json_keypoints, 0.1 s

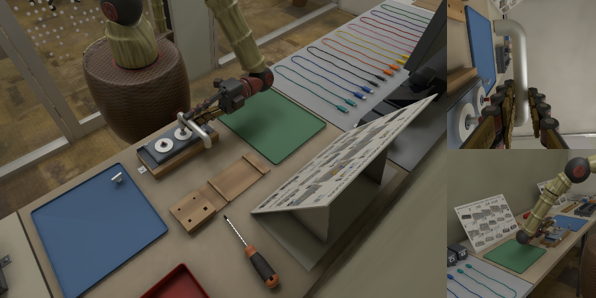R 428 -146 956, -22 -98 1, -1 1 100, 18. Base. Camera 826 -517 1479, -39 50 -77, 80 60 -1
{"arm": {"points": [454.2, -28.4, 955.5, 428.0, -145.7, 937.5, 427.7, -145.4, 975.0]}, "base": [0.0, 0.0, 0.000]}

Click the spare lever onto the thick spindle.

{"arm": {"points": [453.4, -28.0, 952.3, 427.7, -145.3, 938.6, 427.5, -145.1, 967.5]}, "base": [-0.1, 0.0, 0.000]}
